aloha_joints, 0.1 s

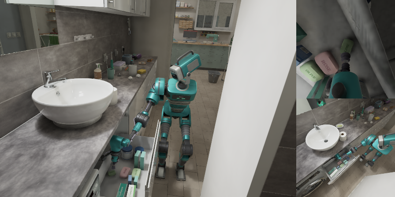R joints 86 17 -1 41 10 -80 8, 619 -417 42, 19 -8 -98, -35 -94 1, 40. Torso joints 228. Camera 1525 -147 908, -92 -7 -38, -10 99 5
[1.509, 0.303, -0.022, 0.715, 0.177, -1.397, 0.145, 1.00, 0.228]

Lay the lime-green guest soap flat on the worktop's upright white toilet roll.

[1.497, 0.303, 0.006, 0.813, 0.164, -1.462, 0.145, 1.00, 0.205]
